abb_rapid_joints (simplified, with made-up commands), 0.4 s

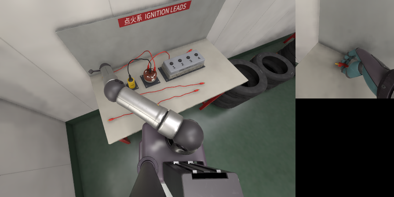R joints -57 89 -40 41 52 23 9, 619 518 24, -5 15 -99, 95 32 0, 11, tips 17 40 122, 23 64 125, 6 68 125, -10 43 56, -22 42 51. Torso joints 823. Base. Camera 4 156 836, 43 -1 -90, -2 -100 0
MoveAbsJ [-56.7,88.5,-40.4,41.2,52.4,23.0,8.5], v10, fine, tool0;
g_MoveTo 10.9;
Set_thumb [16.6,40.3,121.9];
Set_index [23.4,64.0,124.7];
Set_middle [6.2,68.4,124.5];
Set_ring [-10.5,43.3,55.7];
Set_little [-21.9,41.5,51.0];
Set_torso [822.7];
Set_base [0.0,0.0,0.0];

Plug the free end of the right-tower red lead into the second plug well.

MoveAbsJ [-57.6,83.8,-39.8,45.1,51.7,24.3,7.1], v100, fine, tool0;
g_MoveTo 0.0;
Set_thumb [16.6,51.3,117.9];
Set_index [22.8,59.4,123.2];
Set_middle [6.1,62.8,122.7];
Set_ring [-10.7,43.0,55.6];
Set_little [-21.5,41.5,51.0];
Set_base [-0.1,0.0,0.0];
